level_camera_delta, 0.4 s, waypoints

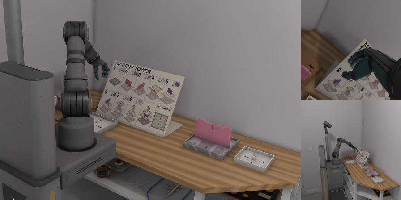R -217 536 1699, 8 99 11, 59 -13 80, 32, tips 13 17 105, 18 62 105, 3 62 105. Base. Camera 736, 2 36 93, 100 -6 0

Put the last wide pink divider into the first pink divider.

R384565544498500500499t500500499i500500500m500500500 B500500500
